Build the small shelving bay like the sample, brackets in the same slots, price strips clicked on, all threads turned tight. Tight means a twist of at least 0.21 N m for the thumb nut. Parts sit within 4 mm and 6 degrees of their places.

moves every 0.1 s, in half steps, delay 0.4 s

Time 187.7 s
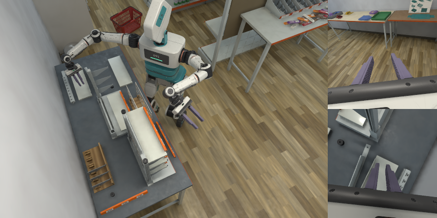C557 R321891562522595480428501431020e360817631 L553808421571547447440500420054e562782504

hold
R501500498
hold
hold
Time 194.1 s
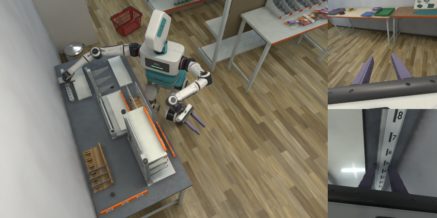C557 R274917588463587533412479457038e358840607 L557828422572547449442500418054e565802505

R508486517
hold
R501496498500500500500
hold
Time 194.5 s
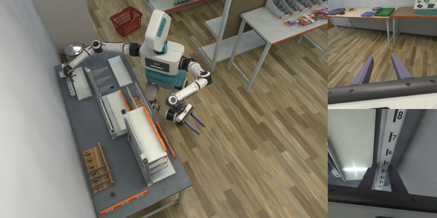C557 R277910596462586533412479457038e358836622 L557828422572547449442500418054e565802505

R500496500
R500490500e500490500 L501494498e500494500
R500478500e500478500 L501482498e500482500
R501466498e500466500 L502470501e500468500
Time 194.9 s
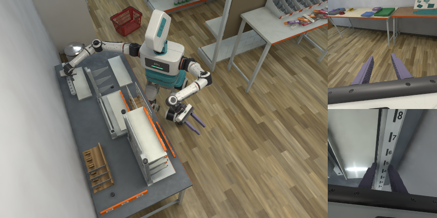C557 R278908598463587533412479457038e358836625 L556828422572547449442500418054e565802505

R501456498e500460500 L502458501e500460500
R501446498e500458500 L500450500e499456502
R500448500e501458503 L500452500e497456501
R500454500e499458502 L500458500e500458500
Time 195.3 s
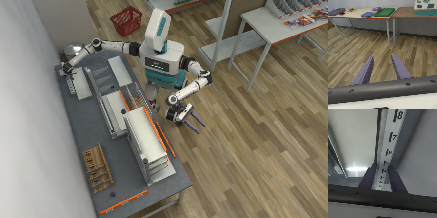C557 R278905598463587533412479457038e358834625 L557825422572547449442500418054e565800505

R502456501e500456500 L500458500e500458500
R500454500e500458500 L502458501e500458500
R501456498e500460500 L502458501e500460500
R500458500e500460500 L503462499e500460500
